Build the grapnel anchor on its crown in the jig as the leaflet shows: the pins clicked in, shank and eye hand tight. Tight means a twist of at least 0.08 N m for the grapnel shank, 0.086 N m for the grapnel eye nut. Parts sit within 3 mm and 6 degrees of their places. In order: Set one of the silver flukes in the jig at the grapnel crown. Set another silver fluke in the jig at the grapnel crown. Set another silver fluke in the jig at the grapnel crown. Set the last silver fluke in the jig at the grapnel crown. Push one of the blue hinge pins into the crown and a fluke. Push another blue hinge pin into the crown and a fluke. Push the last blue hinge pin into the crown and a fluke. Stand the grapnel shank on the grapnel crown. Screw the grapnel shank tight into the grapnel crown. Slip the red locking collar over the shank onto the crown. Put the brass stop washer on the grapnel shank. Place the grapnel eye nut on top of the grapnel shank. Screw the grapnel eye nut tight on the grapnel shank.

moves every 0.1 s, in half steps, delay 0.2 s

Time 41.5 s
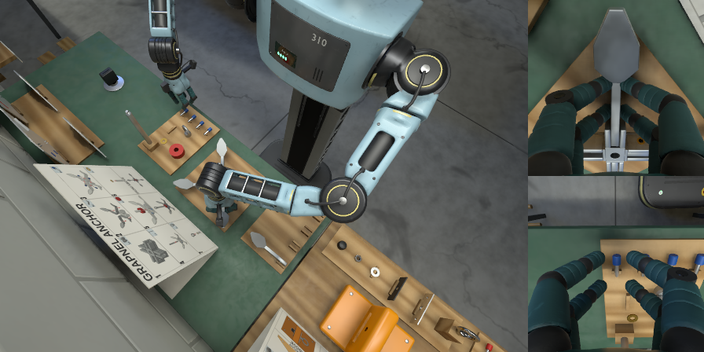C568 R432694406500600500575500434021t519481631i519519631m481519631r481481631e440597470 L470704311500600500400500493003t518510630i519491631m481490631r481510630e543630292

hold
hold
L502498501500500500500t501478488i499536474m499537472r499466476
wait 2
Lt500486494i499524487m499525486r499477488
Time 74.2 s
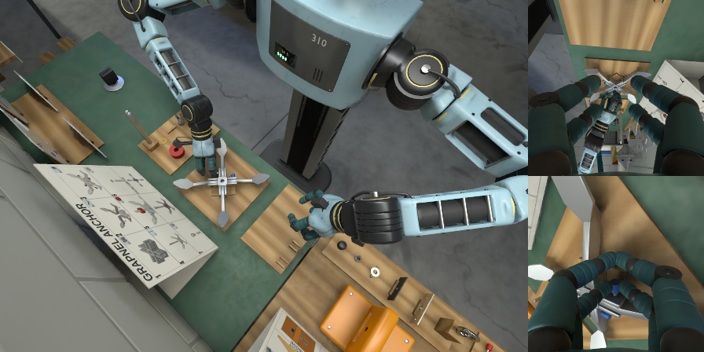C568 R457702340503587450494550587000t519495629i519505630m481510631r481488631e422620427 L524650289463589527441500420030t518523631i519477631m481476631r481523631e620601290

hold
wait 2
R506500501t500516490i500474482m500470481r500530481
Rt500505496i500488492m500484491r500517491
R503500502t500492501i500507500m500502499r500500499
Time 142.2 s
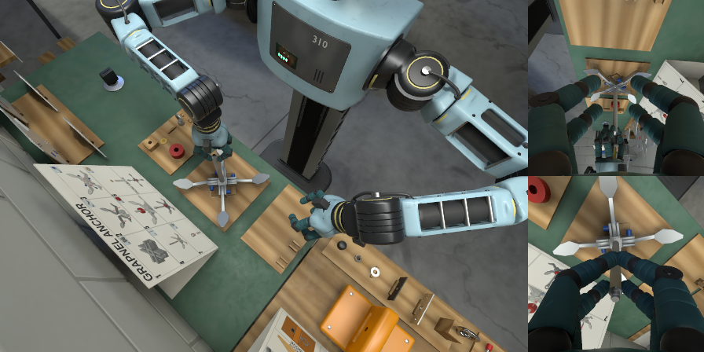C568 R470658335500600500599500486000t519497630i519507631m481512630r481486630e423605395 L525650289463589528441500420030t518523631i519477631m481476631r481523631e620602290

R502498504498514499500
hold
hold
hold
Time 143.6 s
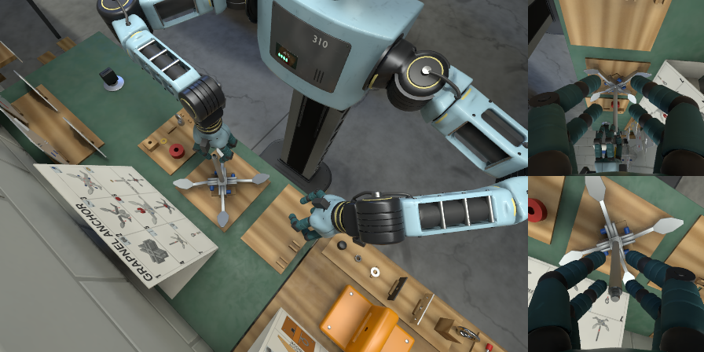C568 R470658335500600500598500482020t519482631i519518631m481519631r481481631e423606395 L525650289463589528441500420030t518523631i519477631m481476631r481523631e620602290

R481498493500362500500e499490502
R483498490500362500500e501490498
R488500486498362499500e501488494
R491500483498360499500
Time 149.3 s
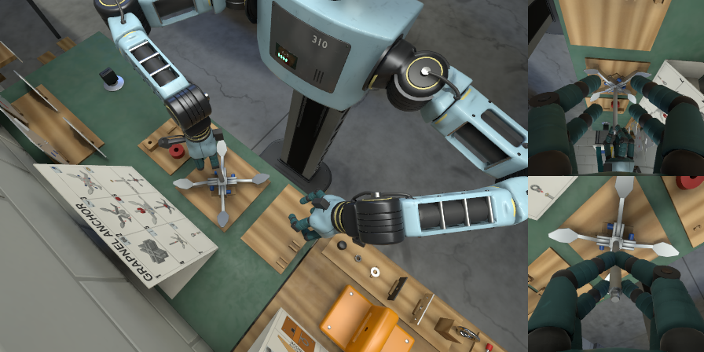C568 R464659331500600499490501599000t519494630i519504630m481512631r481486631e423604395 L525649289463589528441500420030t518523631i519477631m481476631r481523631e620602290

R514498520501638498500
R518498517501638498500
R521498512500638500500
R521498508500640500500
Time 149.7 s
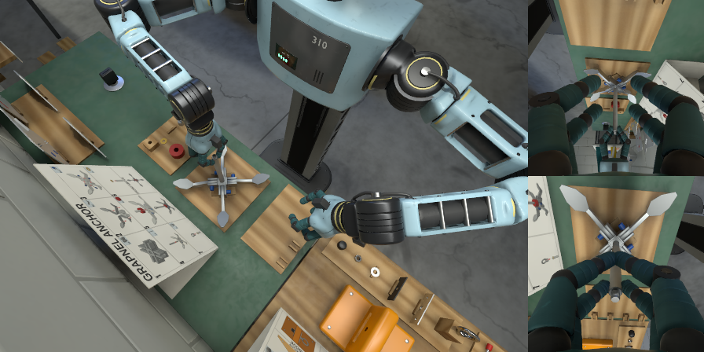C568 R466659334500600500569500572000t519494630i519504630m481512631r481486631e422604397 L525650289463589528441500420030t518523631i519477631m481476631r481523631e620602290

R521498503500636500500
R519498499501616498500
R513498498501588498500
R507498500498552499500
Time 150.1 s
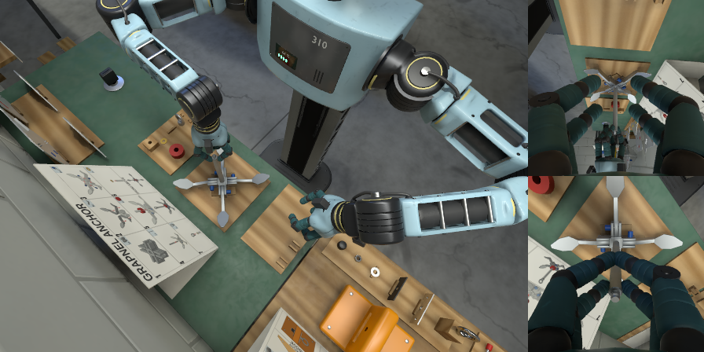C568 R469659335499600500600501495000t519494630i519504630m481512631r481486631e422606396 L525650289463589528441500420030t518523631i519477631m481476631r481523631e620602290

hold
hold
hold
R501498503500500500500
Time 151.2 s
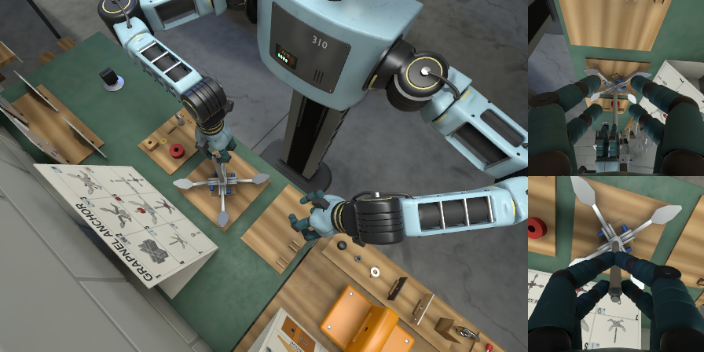C568 R471659335500600500589500455000t519493629i519504629m481513631r481486631e423607394 L525650289463589528441500420030t518523631i519477631m481476631r481523631e620602290

R491498507500450500500
R487500506500414500500m500501500r500499500e497492510
R481500505500386500500e495490513
R480500502500368500500r500501500e497490510
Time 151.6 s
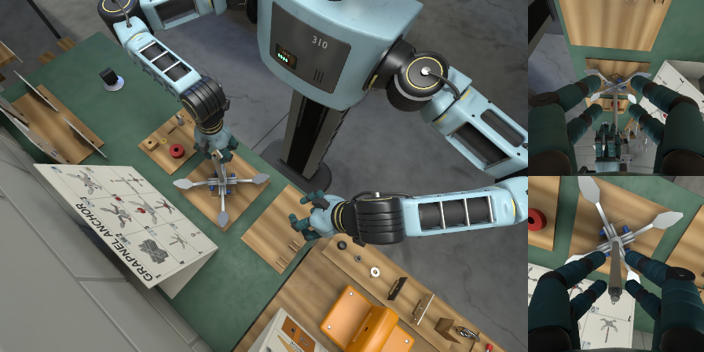C568 R471659335500600500595500468020t519482631i519517631m481519631r481481631e423607395 L525650289463589528441500420030t518523631i519477631m481476631r481523631e620602290

R480500498500364500500e494490510
R481498493500362500500
R483498490500360500500
R486498485498360499500
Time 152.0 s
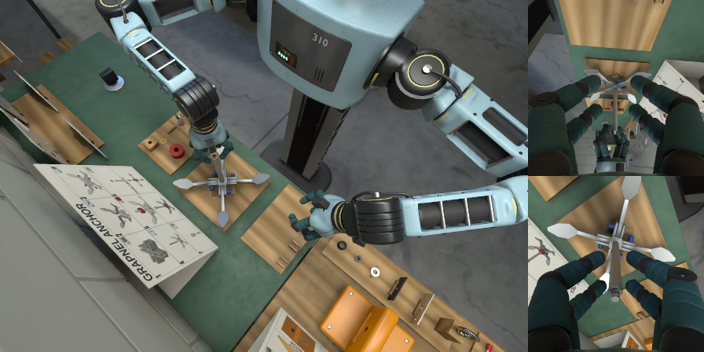C568 R467659335500600500591500542021t519481631i519518631m481519631r481481631e422605397 L525650289463589528441500420030t518523631i519477631m481476631r481523631e620601290

R491500483498360499500
R495500481498362499500
R499498481499362502500
R504498481499362502500
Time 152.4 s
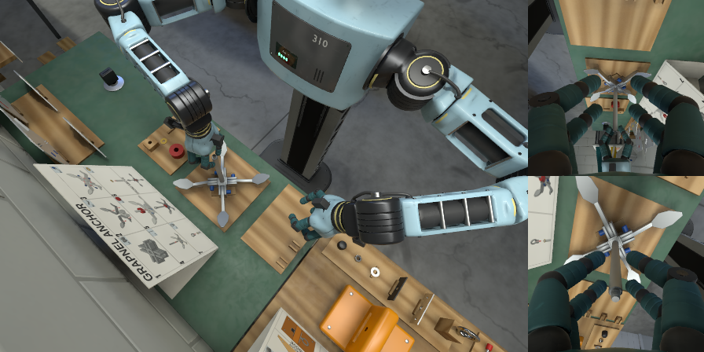C568 R465659332501600500527499596021t519481631i519518631m481519631r481481631e422604396 L525650289463589528441500420030t518523631i519477631m481476631r481523631e620602290

R509498484497360501500
R513500486498360499500
R516500489498360499500
R518500492500362500500e509492480
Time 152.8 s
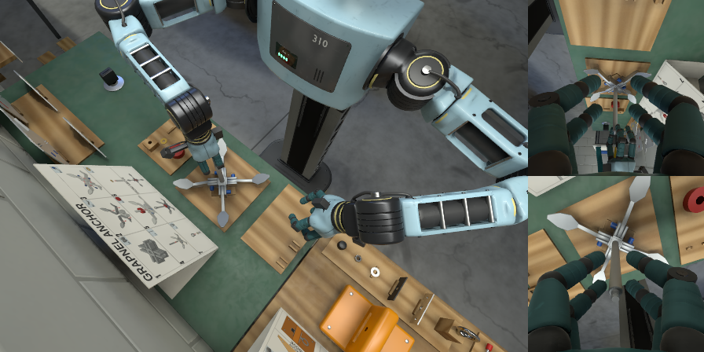C568 R465659328500600501444499583021t519481631i519518631m481519631r481481631e424604393 L525650289463589528441500420030t518523631i519477631m481476631r481523631e620602290

R521498496500362500500e508492482
R522498501500362500500e505488487
R520500505498362499500
R519498511498360499500
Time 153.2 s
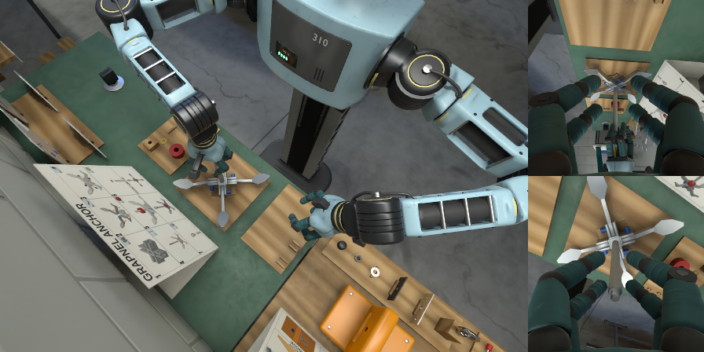C568 R468659326500600501401500512021t519481631i519518631m481519631r481481631e425603389 L525649289463589527441500420030t518523631i519477631m481476631r481523631e620601290

R517498515500360500500
R515498518500362500500
R511500520500362500500
R507500523501362498500
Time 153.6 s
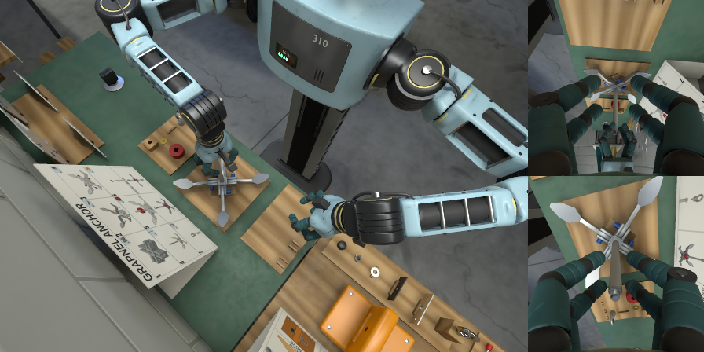C568 R472659327500600500427500432021t519481631i519518631m481519631r481481631e426602388 L525650289463589528441500420030t518523631i519477631m481476631r481523631e620602290

R503500523501364498500
R500498521500384500500
R498498515500412500500
R498500511500448500500
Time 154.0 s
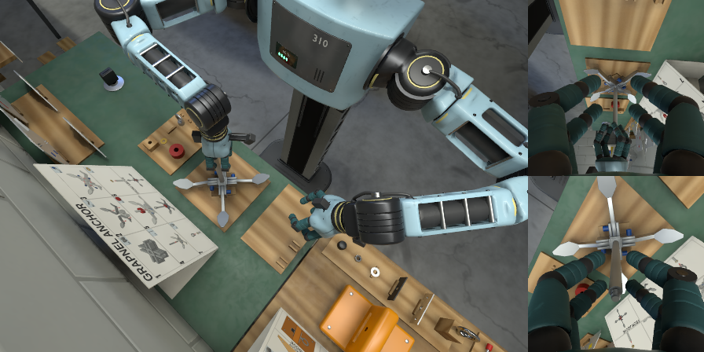C568 R474659331500600500504500400021t519481631i519518631m481519631r481481631e425602390 L525650289463589528441500420030t518523631i519477631m481476631r481523631e620602290

hold
hold
hold
R501498503
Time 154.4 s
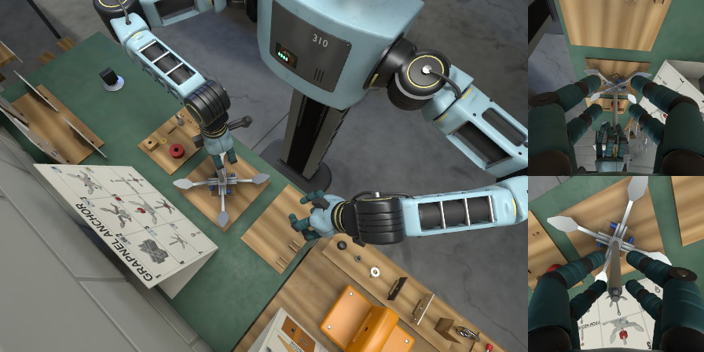C568 R473659333500600500543500410021t519481631i519518631m481519631r481481631e424602391 L525650289463589528441500420030t518523631i519477631m481476631r481523631e620602290

Rt500505500i500495500m500495500r500505500
hold
Rt500505500i500495500m500495500r500505500
Rt500505500i500495500m500495500r500501500
Rt500505500i500495500m500495500r500500499
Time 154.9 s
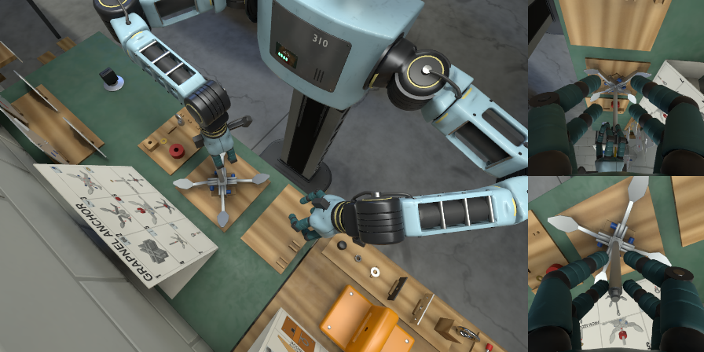C568 R473659333500600500543500410013t519486631i519515631m481515631r481484631e424601391 L525650289463589528441500420030t518523631i519477631m481476631r481523631e620602290

Rt500505500i500495500m500500499
Rt500505500i500495500m500500499
Rt500505500i500495500
Rt500502500i500497500m500499500r500501500
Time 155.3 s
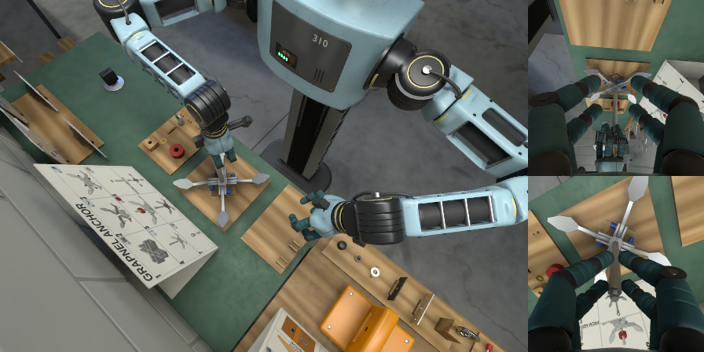C568 R473659332500600500543500410002t519491631i519510631m481514631r481483631e424601391 L525650289463589528441500420030t518523631i519477631m481476631r481523631e620602290

Rt500504497i500493496m500491497r500508497
R499500502500504500500t500511493i500483490m500480491r500519492
R501500498500524500500t500518489i500473482m500471484r500528485
R501498494500550500500t500518489i500473482m500470482r500529484
R502498489500586500500
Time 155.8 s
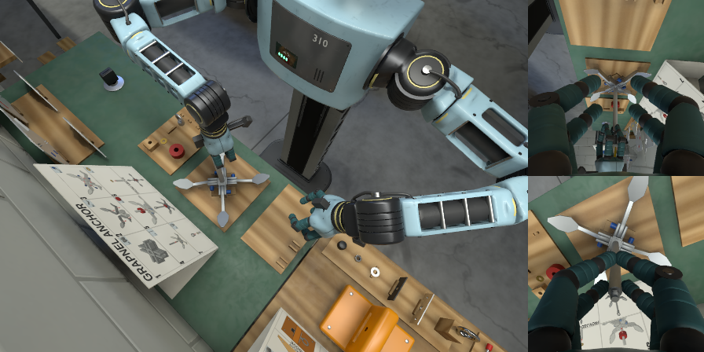C568 R473659332500600500543500410000t519495630i519506630m481512631r481485630e424602391 L525650289463589528441500420030t518523631i519477631m481476631r481523631e620602290

R499498486500614500500t500517490
R496498484499632502500
R491498483499638502500e502496492
R488498486499640502500 Le498500499
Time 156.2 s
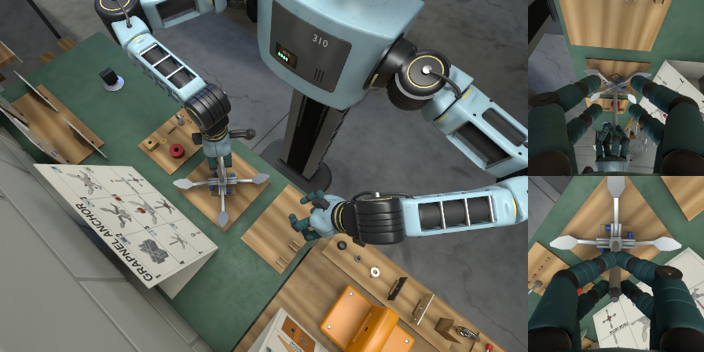C568 R474659330500600500498500400000t519496629i519505630m481511630r481486630e425602389 L525650289463589528441500420030t518523631i519477631m481476631r481523631e620602290

R484498488500640500500e502498497
R481498493498640499500
R479498497498638499500
R478498501499638502500
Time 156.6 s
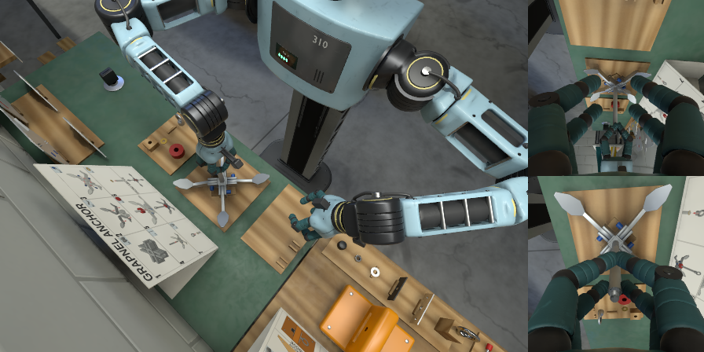C568 R472659327500600501423500436000t519496629i519505630m481511630r481486630e426601388 L525649289463589528441500420030t518523631i519477631m481476631r481523631e620602290

R478498506502638501500
R480498511500640500500
R482498515500640500500
R484498519499638502500
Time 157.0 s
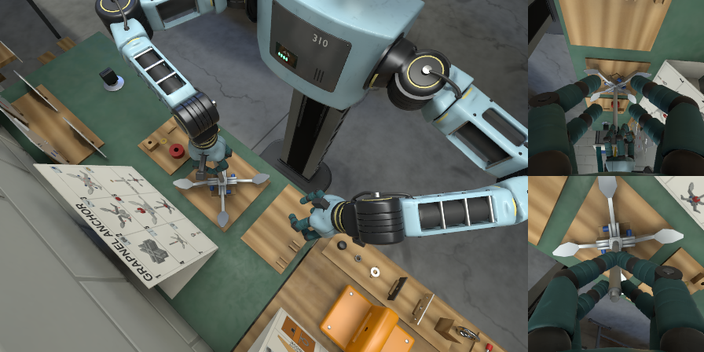C568 R468659326500600500401500517000t519496629i519505630m481511630r481486630e425603390 L525650289463589528441500420030t518523631i519477631m481476631r481523631e620601290

R488498521502638501500
R493498524502638501500
R497498524500640500500e493496517
R502498524500640500500e494496515
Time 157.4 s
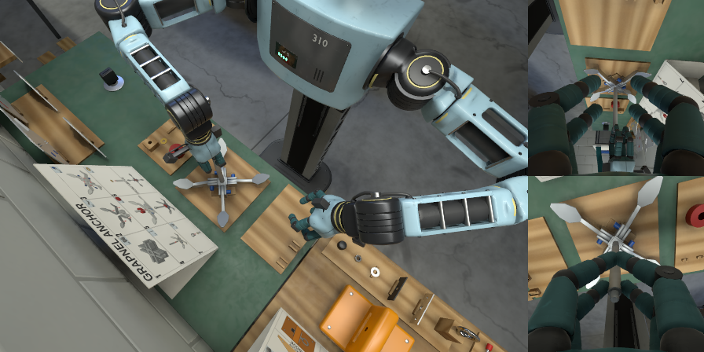C568 R465659329500600500449500586000t519496629i519505630m481511630r481486630e423604393 L525650289463589528441500420030t518523631i519477631m481476631r481523631e620601290

R506498525500640500500e496500511
R510498522501638498500
R515498518501638498500
R517498515501638498500
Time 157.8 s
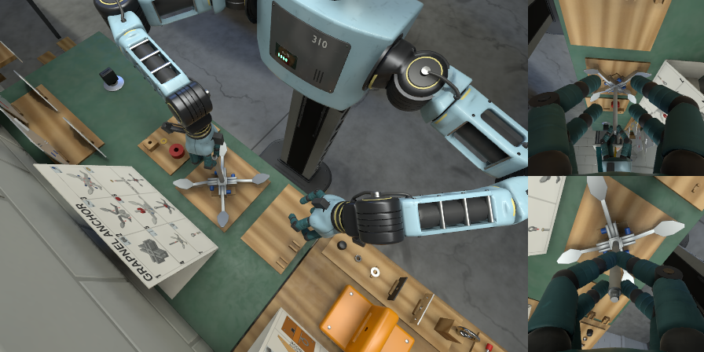C568 R465659333500600499533501595000t519496629i519505630m481511630r481486630e422604396 L525650289463589527441500420030t518523631i519477631m481476631r481523631e620602290

R519498511500640500500
R521498508500640500500
R521498503500636500500
R519498499501614498500
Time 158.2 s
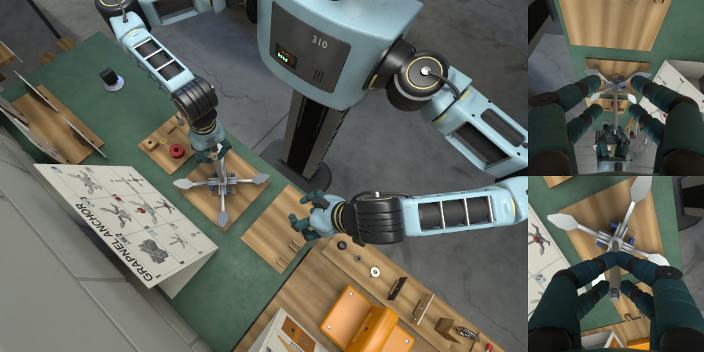C568 R468659335500600500593500537000t519496629i519505630m481511630r481486630e422605397 L525650289463589528441500420030t518523631i519477631m481476631r481523631e620602290

R513498498501588498500
R507498500500552500500
hold
hold
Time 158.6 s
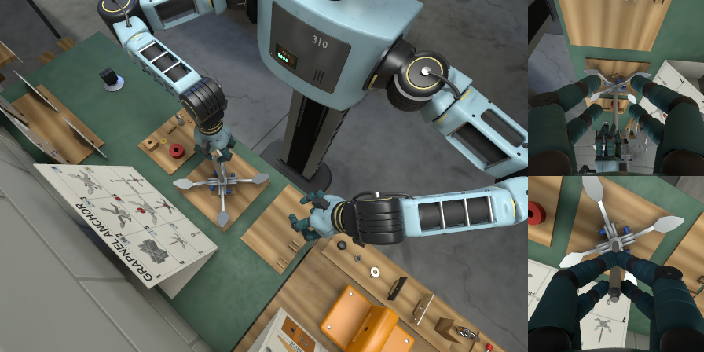C568 R471659335500600500594500465000t519496629i519505630m481511630r481486630e423607394 L525650289463589528441500420030t518523631i519477631m481476631r481523631e620602290

R500498504498502499500
hold
hold
Ri500474483m500472483
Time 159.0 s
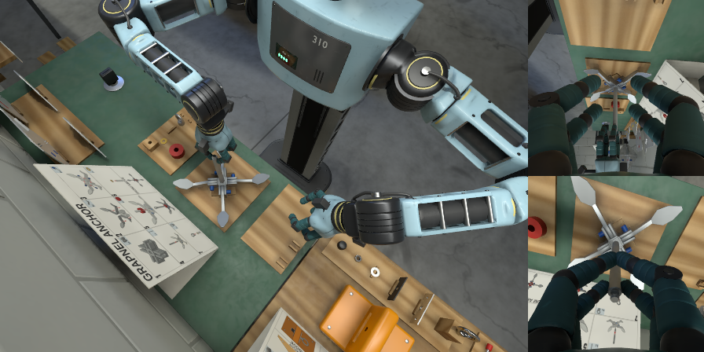C568 R471659335500600500590500456000t519496629i519505630m481511630r481486630e423607394 L525650289463589528441500420030t518523631i519477631m481476631r481523631e620602290

R501498503500502500500t500510494i500482489m500479489r500521490
R499498502500500500500t500497499i500499497m500494496r500507497
R498498503500492500500t500487502i500512501m500506500r500497501
R495498504500474500500t500487502i500513502m500507501r500496501
R493498505500450500500m500507501r500495501
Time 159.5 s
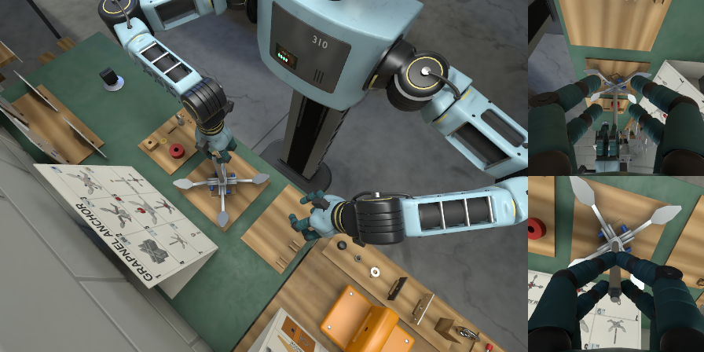C568 R471659335500600500589500455000t519494629i519505629m481512631r481485630e423607394 L525650289463589528441500420030t518523631i519477631m481476631r481523631e620602290

R487500506500418500500m500504501
R483500506500390500500t500499500m500501500r500499500e496490511
R480500502500372500500e497488510
R479498500498366499500e497490510
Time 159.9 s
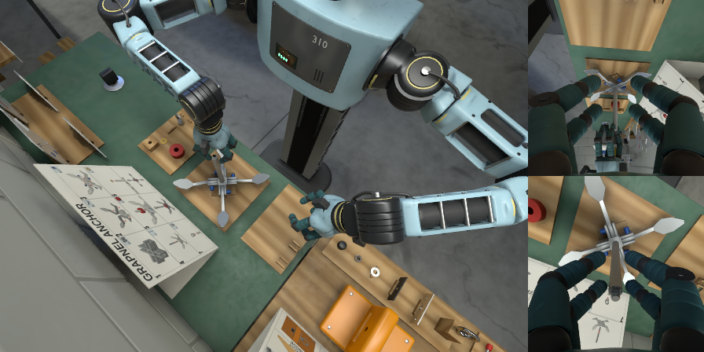C568 R470659335500600500598500481019t519482631i519517631m481519631r481481631e423607395 L525650289463589528441500420030t518523631i519477631m481476631r481523631e620602290

R481500496500364500500e499494502
R484500491499364502500e499490497
R488498486499366502500e501494494
R490498482498366499500e502496492
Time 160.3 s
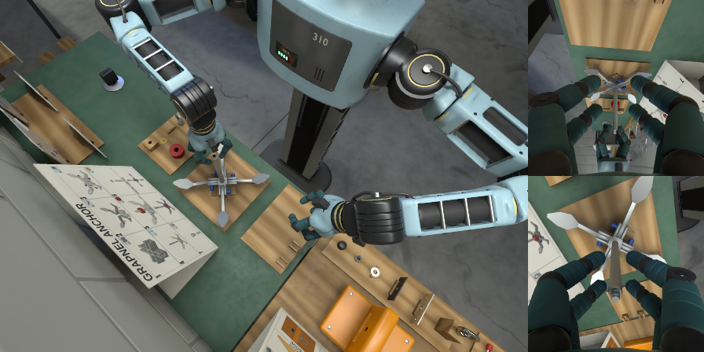C568 R467659335501600500581499558020t519482631i519518631m481519631r481481631e422605397 L525650289463589528441500420030t518523631i519477631m481476631r481523631e620601290

R494500483498366499500e504498489
R497500482498364499500e505492484
R501498482499364502500e506494482
R507498483499364502500e507494481
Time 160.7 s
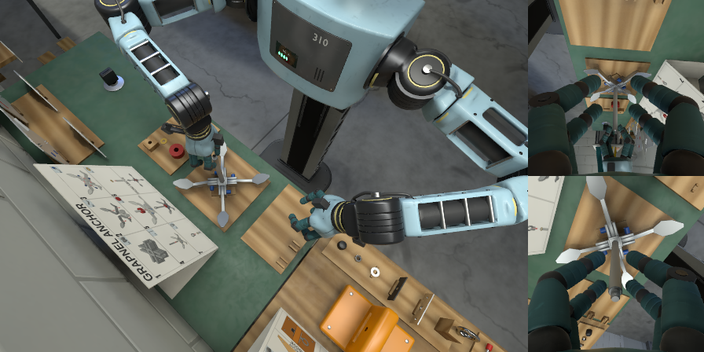C568 R465659331501600501511499599020t519482631i519518631m481519631r481481631e422604396 L525650289463589528441500420030t518523631i519477631m481476631r481523631e620601290

R511498485498364499500
R514500488498366499500
R517498491498366499500
R519498495500366500500
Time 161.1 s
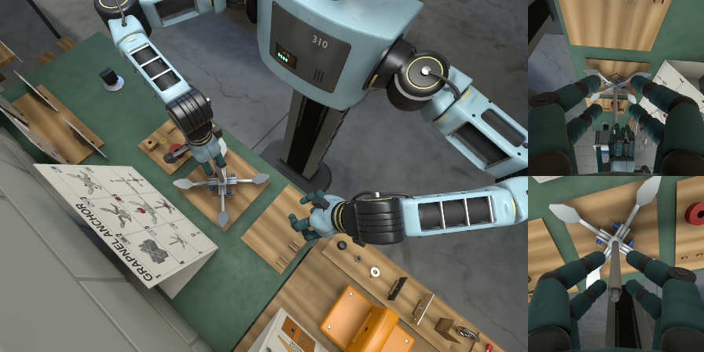C568 R465659328500600501433500574020t519482631i519518631m481519631r481481631e424603392 L525650289463589527441500420030t518523631i519477631m481476631r481523631e620602290

R521498500500364500500
R521500503500364500500
R519500507498364499500
R519500511498370499500
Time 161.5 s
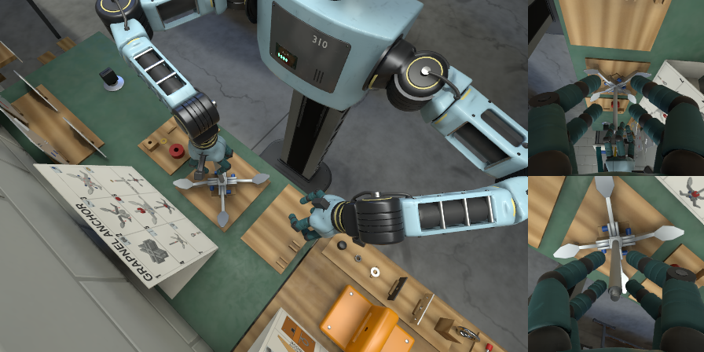C568 R469659326500600501400500500020t519482631i519518631m481519631r481481631e425603389 L525650289463589527441500420030t518523631i519477631m481476631r481523631e620602290

R514498513498388499500
R509498512500414500500
R505500507500450500500
R501500505500478500500
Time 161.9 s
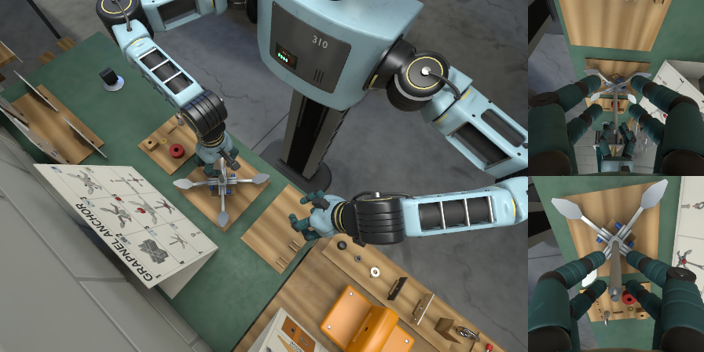C568 R472659327500600500430500428020t519482631i519518631m481519631r481481631e426603388 L525650289463589528441500420030t518523631i519477631m481476631r481523631e620602290

R501500503
hold
hold
Rt500505500i500494500m500495500r500505500
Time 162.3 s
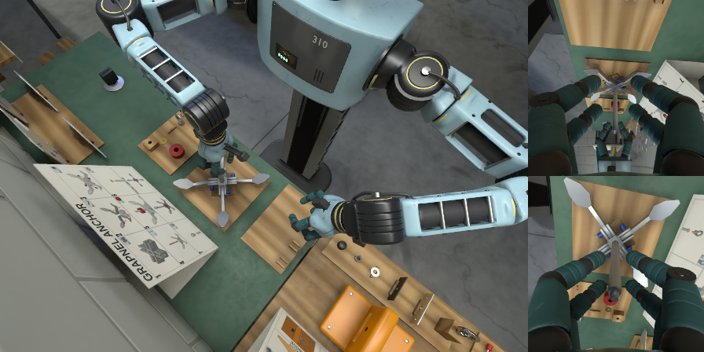C568 R473659328500600500448500414020t519482631i519518631m481519631r481481631e425603388 L525650289463589528441500420030t518523631i519477631m481476631r481523631e620602290

hold
Rt500505500m500495500r500505500
Rt500505500i500494500m500495500r500500499
Rt500505500i500494500m500495500r500499500
Rt500505500i500494500m500500499
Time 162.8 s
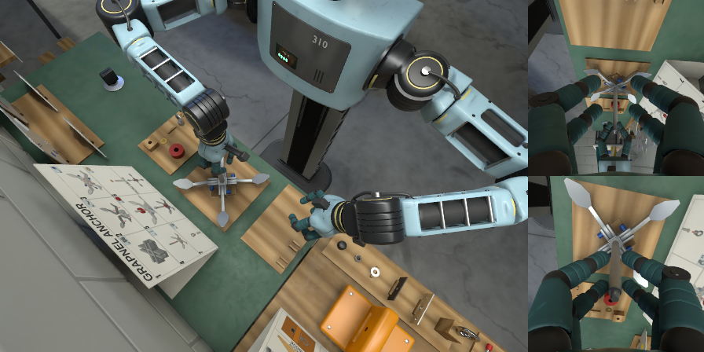C568 R473659328500600500448500415011t519486631i519513631m481515631r481484631e426603388 L525650289463589528441500420030t518523631i519477631m481476631r481523631e620602290

Rt500505500i500494500m500501500
Rt500505500r500501500
Rt500503498i500495497m500493498r500507498
Rt500510494i500483490m500480491r500519492
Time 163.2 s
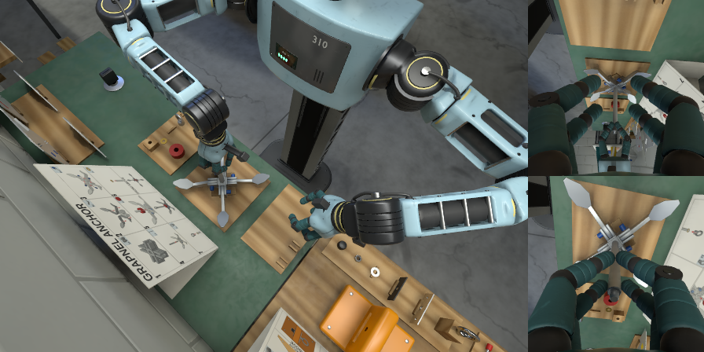C568 R473659328500600500448500415000t519492631i519507631m481514631r481483631e426603388 L525650289463589528441500420030t518523631i519477631m481476631r481523631e620602290

R501498503500502500500t500518488i500471480m500468482r500531483
R499498502500506500500t500523485i500465473m500462474r500537476
R499498502500520500500i500466473m500463474r500537476
R496498500500540500500
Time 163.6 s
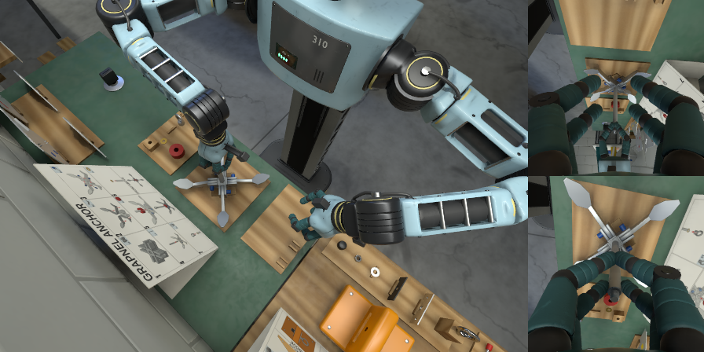C568 R473659328500600500448500415000t519494630i519505630m481511631r481485631e426603388 L525650289463589528441500420030t518523631i519477631m481476631r481523631e620602290

R492498498500566500500e501494498
R487498495500594500500
R484498495500614500500
R482498499500624500500
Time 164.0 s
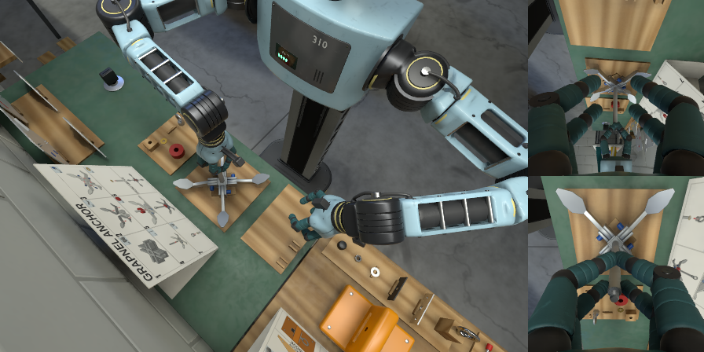C568 R472659327500600500430500428000t519495629i519505630m481511631r481486631e426603388 L525650289463589528441500420030t518523631i519477631m481476631r481523631e620602290

R480498502500626500500
R481498505499626502500
R482498508499626502500
R483498513500626500500
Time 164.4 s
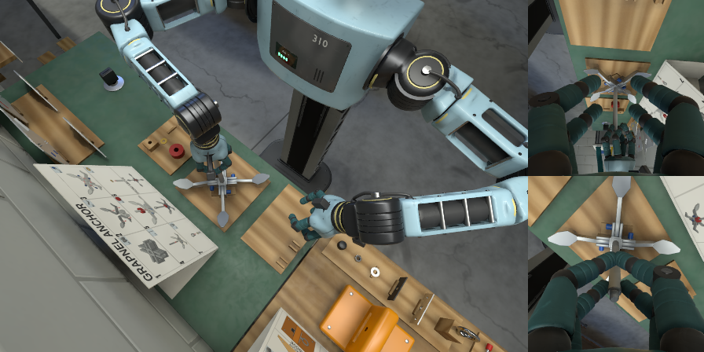C568 R469659326500600500400501493000t519495629i519505630m481511631r481486631e425603389 L525650289463589528441500420030t518523631i519477631m481476631r481523631e620602290

R484498516500626500500
R487498518500626500500
R491498520500626500500
R494498522500624500500e493496517
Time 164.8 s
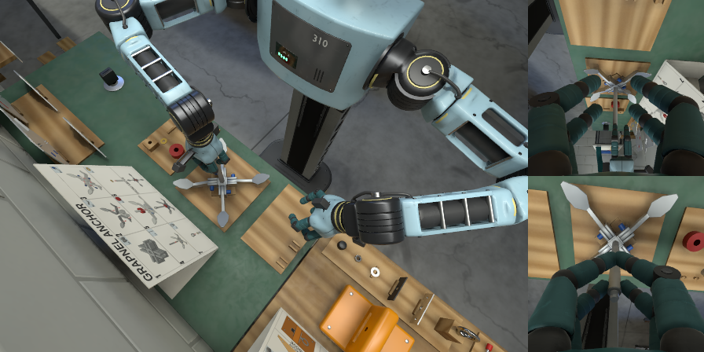C568 R466659328500600500425500566000t519495629i519505630m481511631r481486631e424604392 L525650289463589528441500420030t518523631i519477631m481476631r481523631e620602290

R497498521500624500500
R501498522502626501500
R504498521503620499500
R506498517501608498500
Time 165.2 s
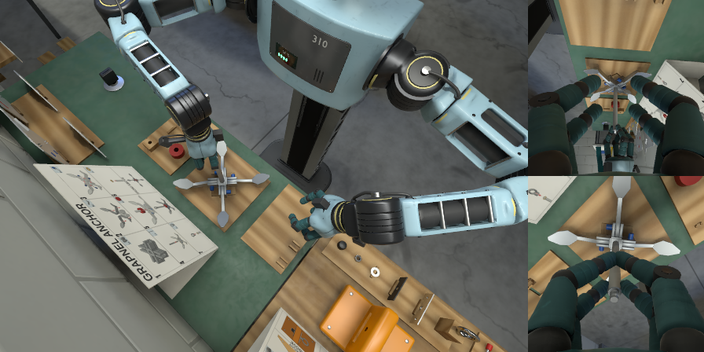C568 R464659331500600499492501600000t519495629i519505630m481511631r481486631e422604395 L525650289463589528441500420030t518523631i519477631m481476631r481523631e620602290

R508498514500590500500
R507498511500574500500
R506498510500560500500
R505498507500552500500
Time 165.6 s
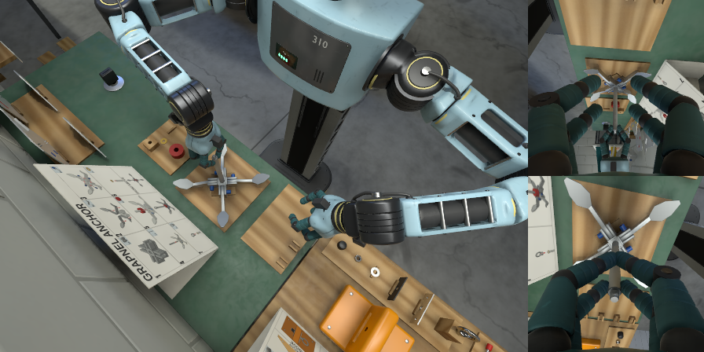C568 R465659334500600500557500582000t519495629i519505630m481511631r481486631e422605397 L525650289463589528441500420030t518523631i519477631m481476631r481523631e620602290

R505498507500546500500
R504498505500540500500
R501498505500530500500
hold
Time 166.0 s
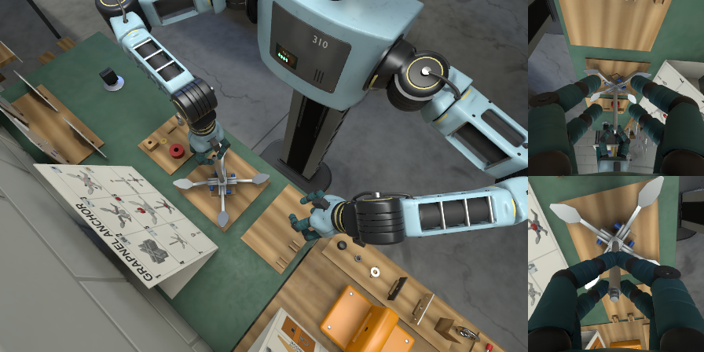C568 R467659335500600500582500558000t519495629i519505630m481511631r481486631e422605397 L525650289463589528441500420030t518523631i519477631m481476631r481523631e620602290

R500498504
hold
hold
Rt500521487i500467474m500464475r500536476
